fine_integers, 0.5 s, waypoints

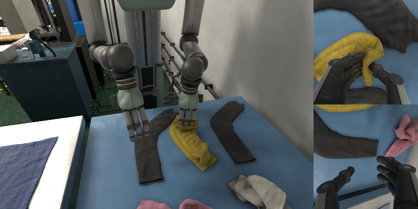R 525 -126 981, 37 6 -93, 92 14 37, 50, tips 0 -35 145, 23 32 146, 0 33 147, -23 33 146. L 432 86 894, 4 -3 -100, -95 31 -5, 10, tips 0 14 146, 23 -11 146, 0 -14 147, -23 -12 147. Base. Camera 898 -130 1378, -77 15 -62, 21 98 -2
52504,-12650,98146,18632,21787,4230,4963,0,-3452,14526,2303,3233,14632,0,3281,14664,-2303,3328,14637,43196,8645,89368,-18327,25323,-705,1023,0,1403,14561,2303,-1134,14621,0,-1390,14717,-2303,-1159,14684,0,0,0

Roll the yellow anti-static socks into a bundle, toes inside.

52497,-12653,98143,18632,21790,4226,4999,0,-3503,14504,2303,3297,14618,0,3302,14638,-2303,3338,14631,44695,8207,89509,-20826,24351,2788,0,0,1226,14500,2303,-1126,14575,0,-1133,14636,-2303,-1022,14633,21,1,-1
